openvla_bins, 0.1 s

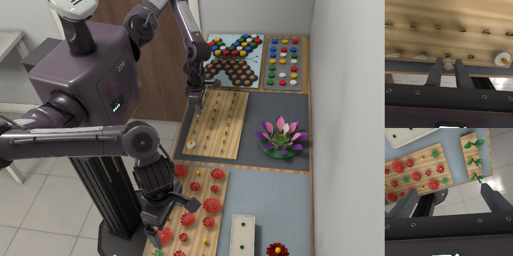R -58 233 907, 11 67 73, -40 70 -59, 110. L 29 -80 1563, 11 68 73, -23 73 -64, 21. Base. Camera 1191, -11 -67 -73

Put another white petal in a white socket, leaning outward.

128 128 128 128 128 128 255 141 128 119 128 129 129 42 128 128 128
